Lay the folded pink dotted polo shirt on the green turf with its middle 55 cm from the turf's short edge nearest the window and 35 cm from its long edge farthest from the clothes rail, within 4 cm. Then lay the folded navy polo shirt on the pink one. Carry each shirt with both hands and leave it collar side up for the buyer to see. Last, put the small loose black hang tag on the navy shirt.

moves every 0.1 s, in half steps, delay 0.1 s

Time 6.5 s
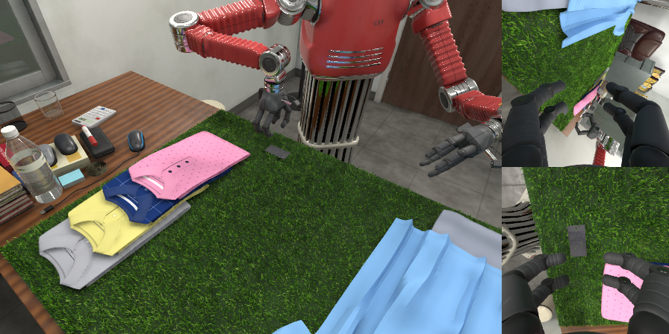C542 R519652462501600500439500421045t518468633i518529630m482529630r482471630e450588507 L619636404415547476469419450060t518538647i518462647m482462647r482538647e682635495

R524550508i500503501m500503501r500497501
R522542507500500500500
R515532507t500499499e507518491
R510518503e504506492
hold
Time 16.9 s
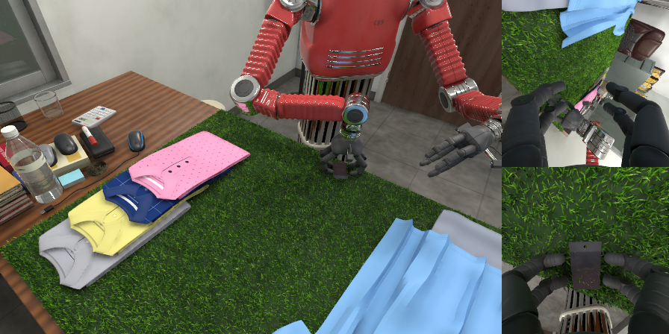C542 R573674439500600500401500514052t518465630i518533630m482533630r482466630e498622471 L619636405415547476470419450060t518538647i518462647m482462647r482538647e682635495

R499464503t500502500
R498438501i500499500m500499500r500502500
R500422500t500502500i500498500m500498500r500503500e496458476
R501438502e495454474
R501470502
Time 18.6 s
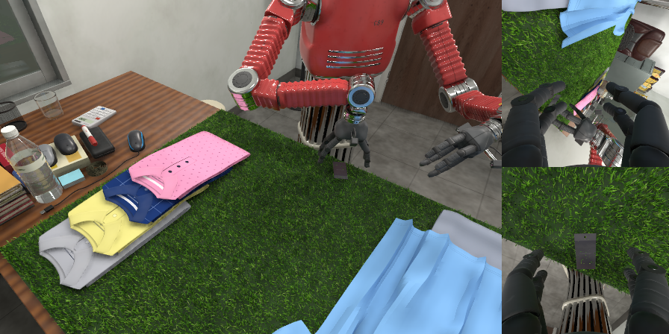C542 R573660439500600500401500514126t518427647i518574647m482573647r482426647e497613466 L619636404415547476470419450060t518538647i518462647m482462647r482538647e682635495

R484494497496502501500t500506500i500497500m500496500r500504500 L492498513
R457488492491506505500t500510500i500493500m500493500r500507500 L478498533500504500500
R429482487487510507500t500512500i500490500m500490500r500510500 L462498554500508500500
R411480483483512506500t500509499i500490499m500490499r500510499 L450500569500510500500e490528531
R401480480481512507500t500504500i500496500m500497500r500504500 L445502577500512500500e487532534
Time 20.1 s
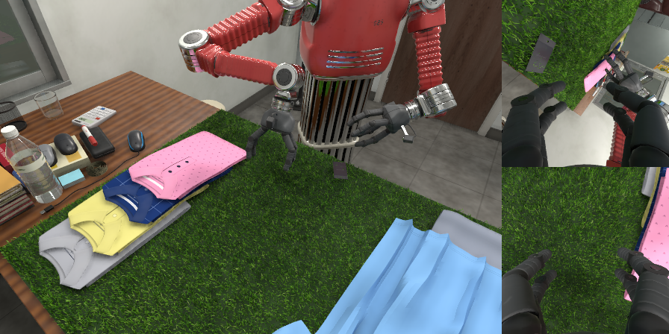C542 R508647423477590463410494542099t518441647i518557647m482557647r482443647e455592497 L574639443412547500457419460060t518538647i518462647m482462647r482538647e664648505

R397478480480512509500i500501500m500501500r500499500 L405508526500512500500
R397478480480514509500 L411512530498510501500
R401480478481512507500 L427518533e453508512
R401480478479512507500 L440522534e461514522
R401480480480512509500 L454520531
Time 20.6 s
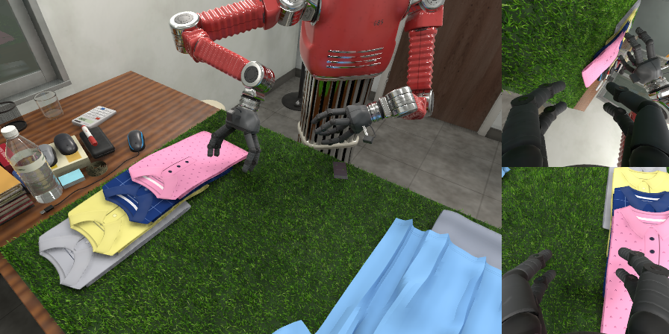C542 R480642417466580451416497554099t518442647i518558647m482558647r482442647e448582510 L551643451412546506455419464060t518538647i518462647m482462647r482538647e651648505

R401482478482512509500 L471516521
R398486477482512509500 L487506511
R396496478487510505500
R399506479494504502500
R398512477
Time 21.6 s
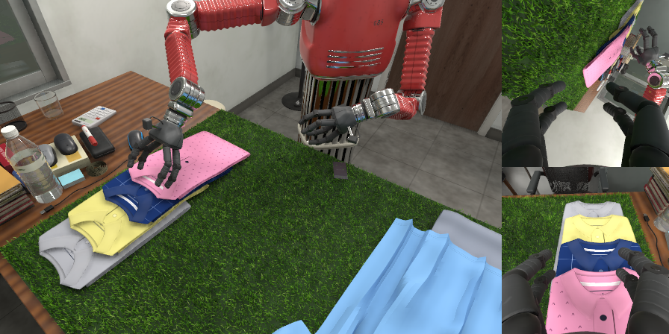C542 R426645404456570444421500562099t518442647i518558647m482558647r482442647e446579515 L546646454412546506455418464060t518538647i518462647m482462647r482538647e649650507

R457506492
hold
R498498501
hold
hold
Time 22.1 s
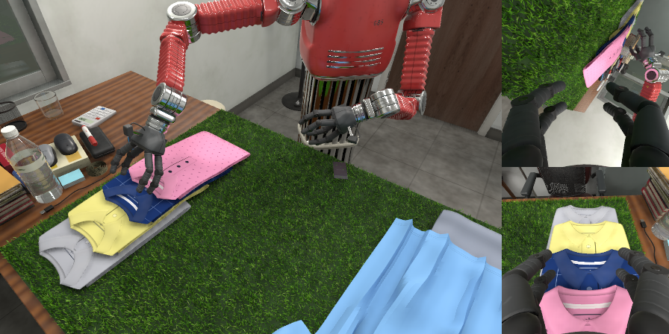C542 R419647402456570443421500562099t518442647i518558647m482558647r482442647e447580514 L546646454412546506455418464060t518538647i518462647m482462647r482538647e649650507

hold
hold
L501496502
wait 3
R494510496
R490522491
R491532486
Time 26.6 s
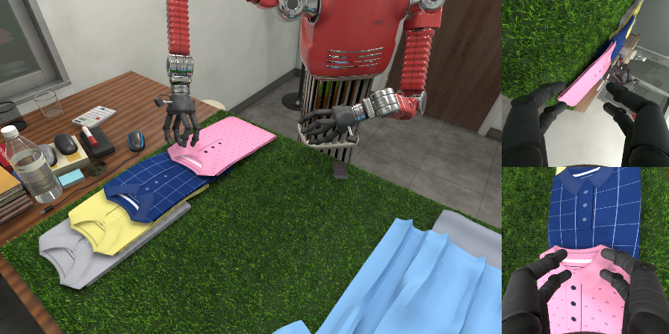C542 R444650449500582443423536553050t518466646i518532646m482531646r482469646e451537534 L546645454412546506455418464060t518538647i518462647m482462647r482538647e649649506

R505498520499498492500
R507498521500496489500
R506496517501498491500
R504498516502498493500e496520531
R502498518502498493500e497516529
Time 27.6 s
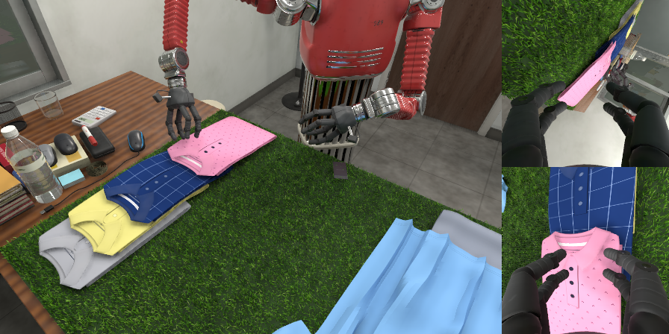C542 R446650459514582444428547551055t518464647i518536647m482536646r482465647e449549555 L546645454412546506455418464060t518538647i518462647m482462647r482538647e649650506

R511498577501492468500e511542579
R513498583500490466500e514544574
R514500586502490463500
R511502585504492463500
R510512571504492469500
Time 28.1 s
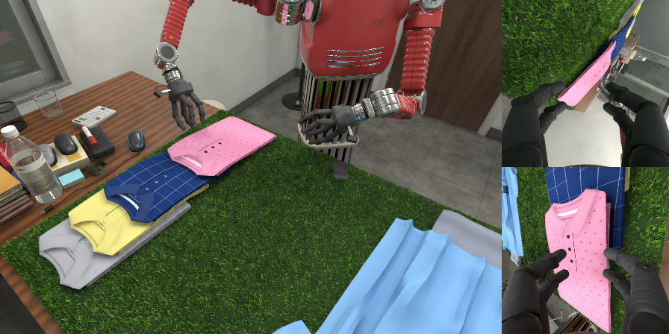C542 R450650481542574447442567547055t518464647i518536647m482536646r482465647e453559574 L546645455412546506455418464060t518538647i518462647m482462647r482538647e649649507

R509528550501494478500
R508540529502496487500
R507546513
R505544502
R502536499500500500500
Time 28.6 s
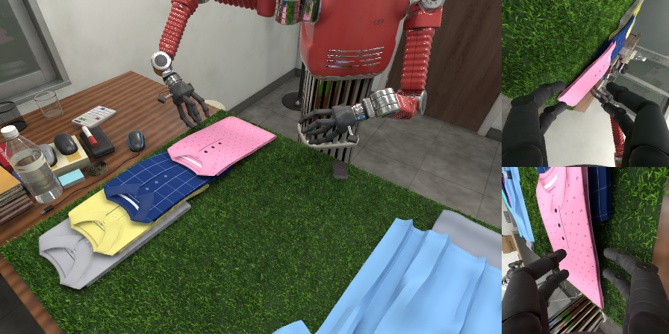C542 R453658490555567450451574546055t518464647i518536647m482536646r482465647e452566574 L546645455412546506455418464060t518538647i518462647m482462647r482538647e649649507

R502522499
hold
R500498500
hold
hold
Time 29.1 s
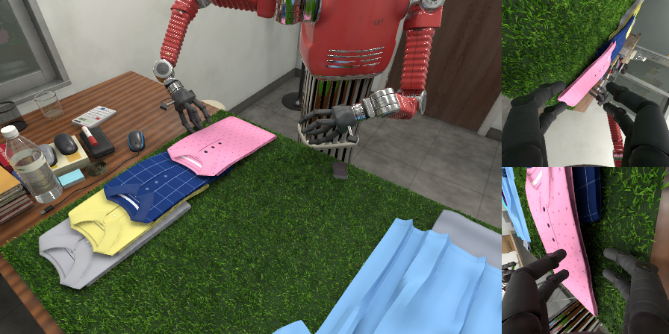C542 R453664490555567450451574546055t518464647i518535647m482536646r482465647e451569572 L546645455412546506455418464060t518538647i518462647m482462647r482538647e649649507

R506496494
R515496484
R524496479
R528498477
R529498479
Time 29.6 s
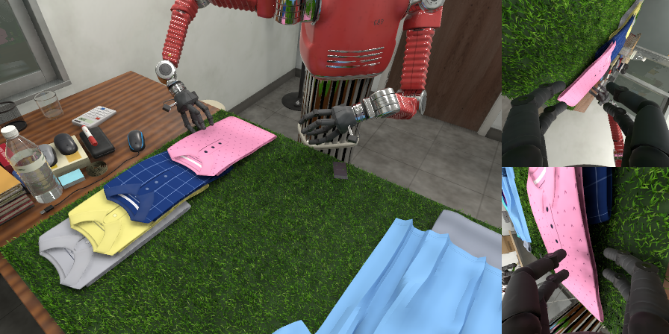C542 R458664486554567450451574546055t518464647i518535647m482536646r482465647e450568570 L546645455412546506455418464060t518538647i518462647m482462647r482538647e649649507

R525498480
R515498488
R507498495
hold
Rm500499500
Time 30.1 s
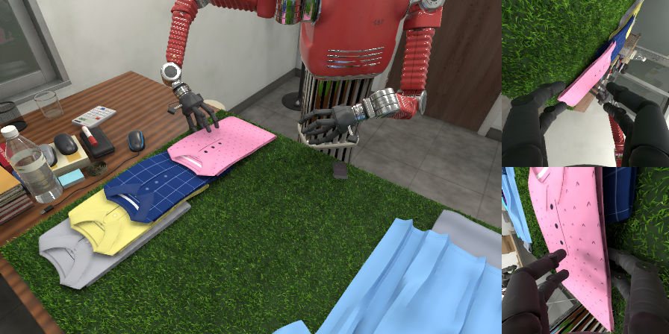C542 R461664483555567450451574546055t518464647i518535647m482537646r482465647e450568569 L546645455412546506455418464060t518538647i518462647m482462647r482538647e649649507

Rt500501500m500500501r500501500
R500496500t500504500i500496500m500500501r500504500
R500492500t500505500i500495500m500501500r500505500
R501492502499500498500t500505500i500495500m500500499r500506500
R499496503497500497500t500505500i500495500r500506500
R496498506494500496500t500505500i500495500r500506500
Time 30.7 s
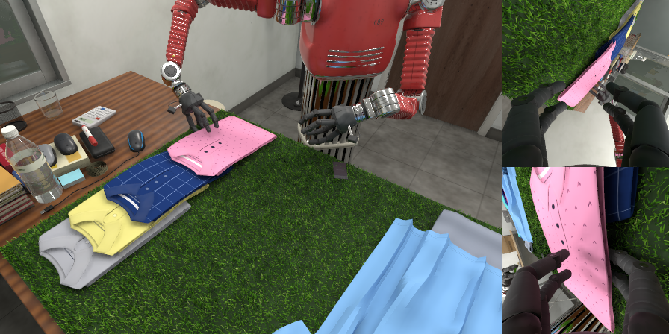C542 R461663483555566449452575545044t518470647i518531647m482538646r482471647e450568570 L546645454412546506455418464060t518538647i518462647m482462647r482538647e649649507

R496498506496500495500t500505500i500495500r500506500
R498496505496500495500t500505500i500495500r500506500
R498498505496500495500t500505500i500499500r500506500
R498498505494500496500t500505500r500506500
R498498505494500496500t500505500r500506500
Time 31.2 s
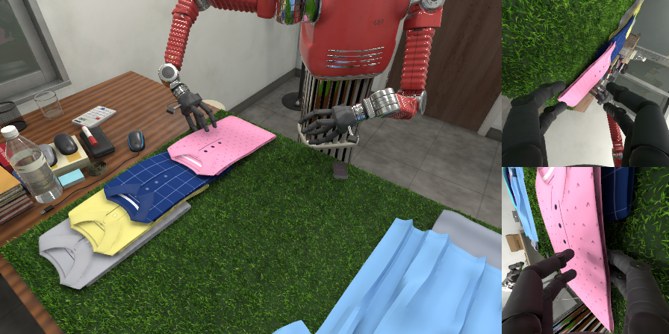C542 R460663484558561446455579541033t518478647i518527647m482537646r482479647e451572572 L545645454412546506455418464060t518538647i518462647m482462647r482538647e649649507

R496498506496500495500t500505500r500506500
R496498506496500495500t500505500r500506500
R497496503496500495500t500505500r500506500
R497498503494500496500t500505500r500506500
R496498506494500496500t500505500r500506500
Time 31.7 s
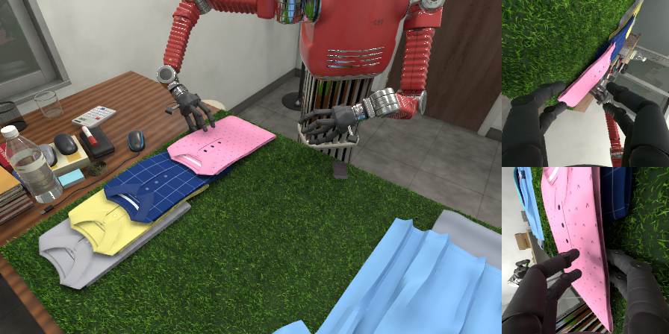C542 R460663485561556443459583538026t518486647i518528647m482536646r482488647e451575573 L546645455412546506455418464060t518538647i518462647m482462647r482538647e649649507

R496498506495500493500t500505500r500506500
R496498506495500493500t500505500m500502501r500506500
R498498505496500495500t500505500
R499494496497502492500t500505500
R500488483502502489500t500503498i500493498m500495499r500506497
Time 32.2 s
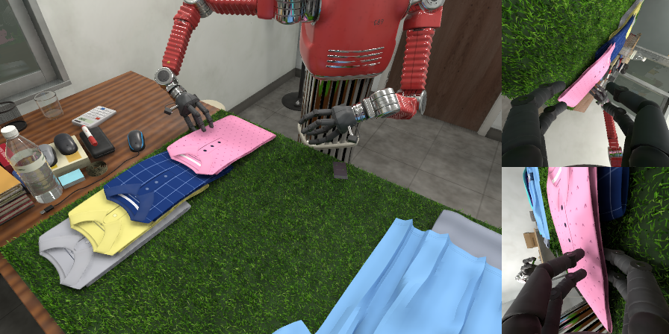C542 R459662485564550441464587535018t518494647i518528647m482536647r482495647e452578573 L546645455412546506455418464060t518538647i518462647m482462647r482538647e649649507

R504480463505504483500t500508495i500483495m500483496r500514492
R505474449507506478500t500513492i500473491m500472493r500523486
R505468443510506473500t500517490i500473489m500471491r500522485 L496504499
R503466437513508470500i500478491m500474492r500517489 L487514498
R503466437513508470500t501518489i500480492m500474492r500515490 L478524499
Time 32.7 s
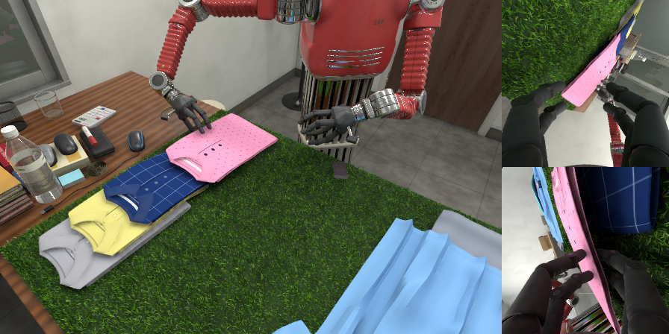C542 R460655472570540441485589543008t518494645i518519645m482530646r482505642e448579563 L544647454412546506455418464060t518538647i518462647m482462647r482538647e648649507

R505470443511506473500 L477526500
R506472451510506475500i500481493 L478524499
R503478461508506480500 L480520499
R502486476506504487500 L487514500
R501492491504502494500
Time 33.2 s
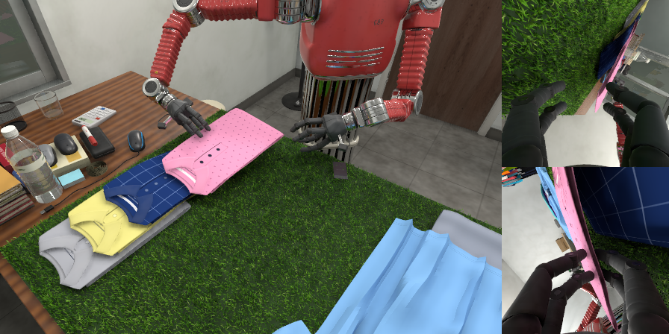C542 R461649460575530440504587549006t518495645i518517644m482529646r482507641e445580553 L539653454412546506455418464060t518538647i518462647m482462647r482538647e645650507

hold
hold
L498496501499500498500i500501500m500501500r500499500
Ri500484494r500512492 L486480507491504493500t500496500i500504500m500504500r500496500
L471464515480508486500t500495500i500505500m500505500r500495500
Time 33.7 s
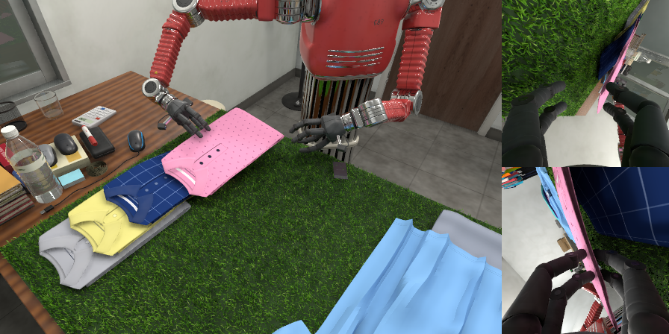C542 R461649460574530440504587549005t519495645i518516644m482528645r482507641e445580553 L539653454412548506454419465060t518538647i518462647m482462647r482538647e645649507

L462460518478510485500t500495500i500505500m500505500r500495500e470480470
L457466516480508486500t500495500i500505500m500505500r500495500
L450482509488504491500t500495500i500505500m500505500r500495500
L446496502t500495500i500505500m500505500r500495500e469478479
L451504499t500495500i500506500m500506500r500494500e480476473
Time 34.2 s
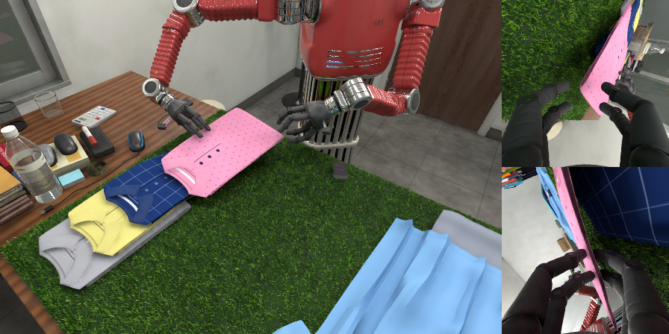C542 R461649460574530440504587549005t519495645i518516644m482528645r482507641e445580553 L526647457418558503443420480043t518529647i518470647m482470647r482530647e636643499

L457504498t500495500i500506500m500506500r500494500e488476472
L476502498t500495500i500506500m500506500r500494500e494484483
Rt500517490i500486495 L492498501498500501500t500495500i500506500m500506500r500494500
Lt500495500i500506500m500506500r500494500
Lt500495500i500506500m500506500r500494500
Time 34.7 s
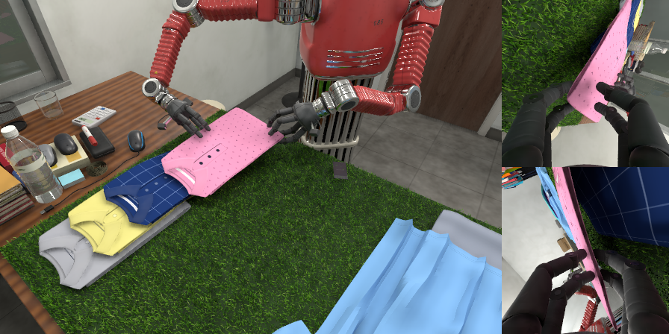C542 R461649460574530440504587549005t519496645i518516644m482528645r482507641e445580553 L520648457418558503443420481028t518522647i518478647m482478647r482522647e634640496

Lt500495500i500506500m500506500r500494500
Lt500495500i500506500m500506500r500494500
Lt500495500i500506500m500506500r500494500
Lt500495500i500506500m500501499r500494500
Lt500495500i500506500r500494500
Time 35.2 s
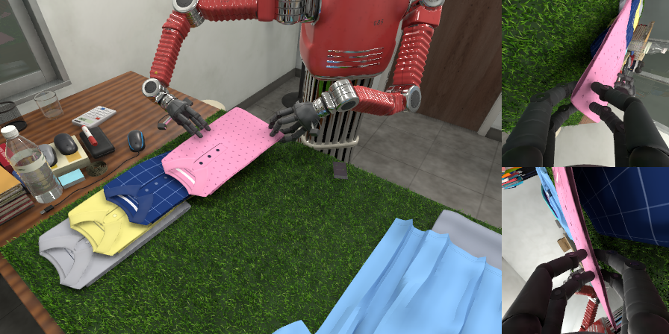C542 R461649460574530440505587550004t519496644i518516644m482528645r482507641e445580553 L520648457418558503443420481012t518515647i518487647m482485647r482513647e634640496

Lt500499500i500503499r500494499
R500498500502500499500 Lt500501500i500501499r500494500
Lt500495498i500508496m500506498r500494497
Lt500487495i500520492m500517494r500484492
Lt500480491i500530485m500527488r500474485
R502496499500500500500 L502498499t500480490i500532482m500529485r500471482
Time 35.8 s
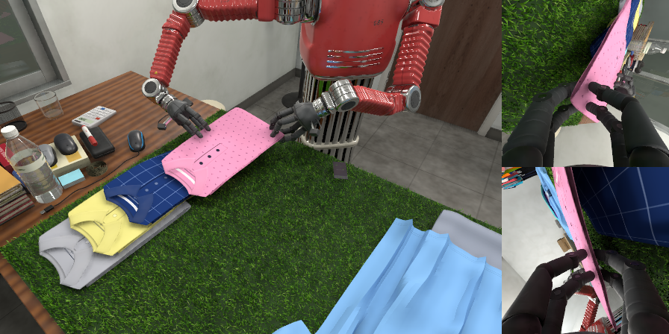C542 R461649460575530441505587550004t519496644i518516644m482528645r482507641e445580553 L520647457418557503443420481006t518511646i518489647m482485646r482509647e634640496

R507496489496496508500 L509500490496498501500
R515496478493492515500 L517500481491496503500
R524496466489490523500 L526500472487494505500m500527486
R527494463486488526500t500514492i500482493r500513491 L528500466486492507500m500526486r500472483
R526496461485488529500t500511493i500480491 L530500464484490508500
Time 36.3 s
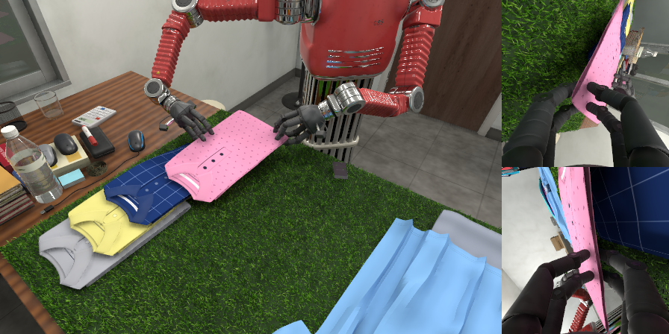C542 R466649453574537443488590542003t519501642i518520645m482525645r482506642e445579550 L524648451415552495449415485003t518509646i518489647m482488645r482509647e639642497

R529496458485488529500t500509495i500478491r500515490 L531500461486490507500
R537498449489490523500i500476490r500517489 L539504450489492504500
R544500438493494515500t500506496i500475489r500516489 L546506439492496503500t500483491m500524488
R547502430495496510500t500505497i500474489 L550508433494496502500
R550502425497498510500i500474488r500517489 L552510431
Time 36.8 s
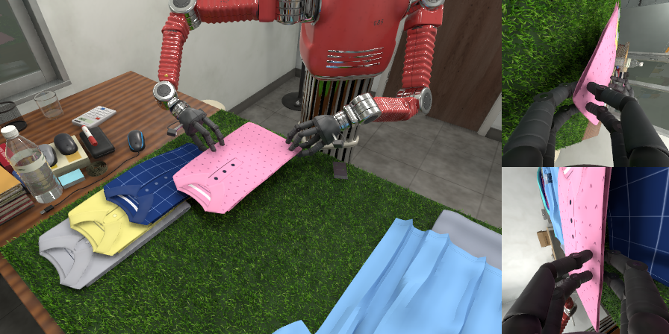C542 R475649440571543444471590532002t519503641i518521646m482524645r482503642e444579542 L533649439413547487454412490003t518509646i518490647m482488645r482508646e645643497

R550500427497498510500 L552512431496496499500e517488483
R550500427496498508500 L552510431e515488484
R550502427496496508500 L552512432496498499500e515484482
R550502427i500474488 L552512432496496499500e512482481
R552504426498498507500t499504498r500518489 L552512431496496499500
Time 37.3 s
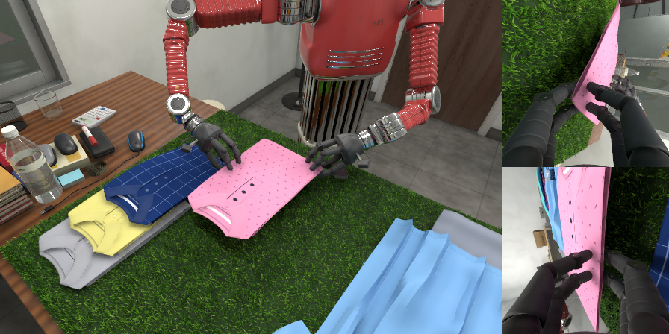C542 R490650417570545445466589529002t519503641i518521646m482523645r482503642e446577518 L548653418412545484456411492003t518508645i518489647m482488645r482509646e651638491

R549510429497498510500r500519488 L549516436
R540516441499498509500r500518489e522508437 L540514445498498494500
R529522458503500509500t500504498 L528514460501498491500
R521528469507500508500i500473488 L520514472502498489500
R518528474507500508500t500503499i500473488 L517516477502498487500
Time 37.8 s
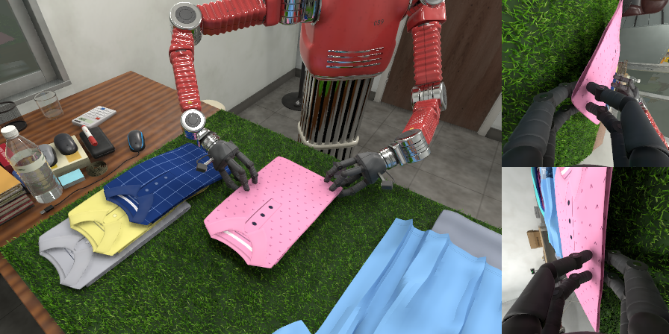C542 R500655404569549446461587530003t518503641i518522646m482524645r482503642e450578503 L558658405413547483454412492003t518508645i518489647m482487646r482509646e651633486

R514530480505500509500 L515516482502498487500
R511530483505500509500t500502499i500472487 L512512485502498489500
R508524487505500509500i500473487 L510510488503498490500
R507518489 L509508488503500490500t500485492i500532480m500526486r500472484
R502508495502500506500t500501500m500480491
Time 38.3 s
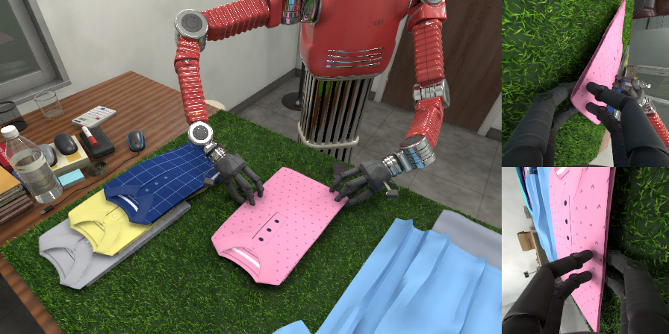C542 R504664398567554450458584535003t518504641i518523647m482524646r482503641e456581492 L561663400418555484446416489003t518508645i518489647m482487646r482509646e649628481

hold
R499496503t500500501
Ri500472486
R499498503498500505500i500478491m500485494r500514493
R499498503i500492498m500495498r500505498
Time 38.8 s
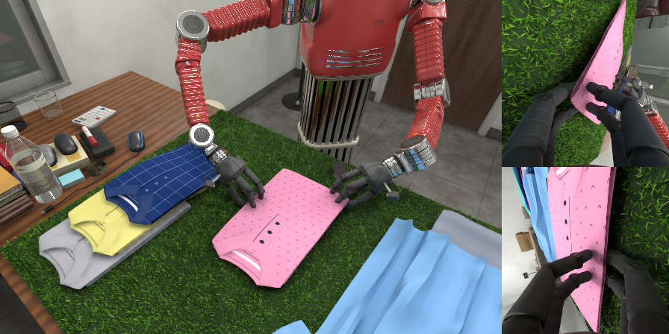C542 R504664398567555450458584535003t519504642i518523647m482524646r482503641e456581492 L561663400418555484446416489003t518508645i518489647m482487646r482509646e649627481

Ri500501500m500501500r500500501 L503496501
Rt500499500r500499500
Rt500498500i500500499
Rt500498500i500500499m500501500r500498500
R498496501499500503500t500496500i500502499m500503500r500496500
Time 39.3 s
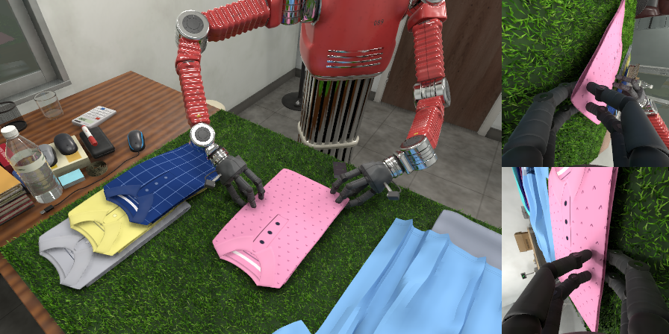C542 R504664398566556449456583535008t519502642i518526647m482526646r482502641e456581492 L562663400418555484446417489003t518508645i518489647m482487646r482509646e649627481

Rt500488502i500505500m500508500r500488503
Rt500479503i500509499m500513500r500480504
R499498503t500477504i500513499m500518500r500477505
Rt500482502i500514498m500520499r500481503
Rt500490501i500513499m500519499
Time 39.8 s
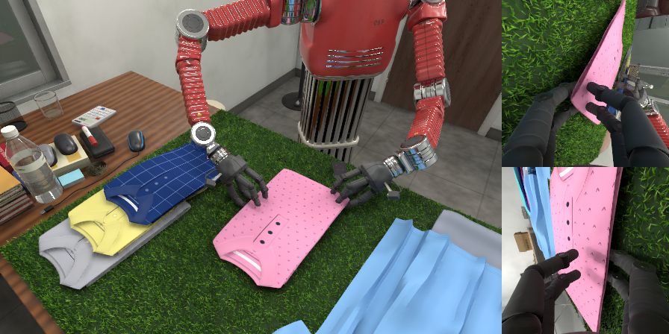C542 R504663397566556449456583534041t519477646i518534646m482535646r482478646e456581492 L562663400418555484446417489003t518509645i518489647m482487646r482508646e649627481

Ri500511499m500518499
Rm500518499r500497500 Li500533479
Ri500509500
Rt500499500i500508500m500517499
Rm500517499
R488510513i500507500m500518499
R481510518
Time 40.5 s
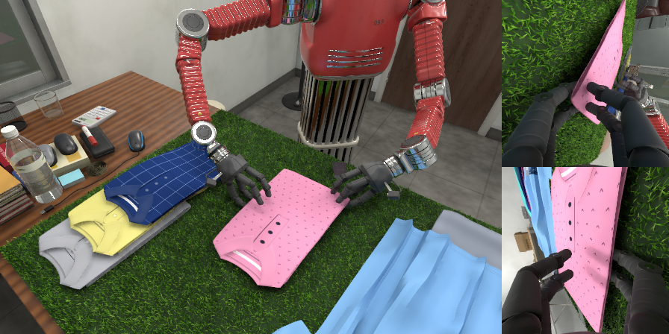C542 R505662397566556449456583534051t519472646i518539646m482540647r482472646e455580493 L562663400418555484446417489003t518509645i518489647m482487646r482508646e649627481

R473510525
R466510529i500506500m500518498
R459510534
R456504537i500505500
R461484533i500504501
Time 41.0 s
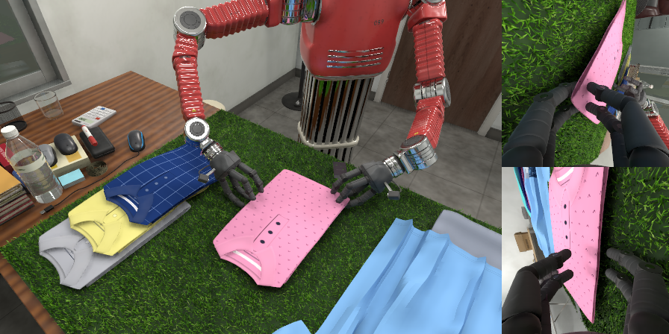C542 R497662403565556449456583534052t519472646i518540646m482541647r482472646e452580499 L562663400418555484446417490003t518509645i518489647m482487646r482508646e649627481

R473460525
R485446516i500496500 Lt500485493i500533478
R493446509i500493500m500493501
R496466506i500492500m500485502
Ri500494500m500484501
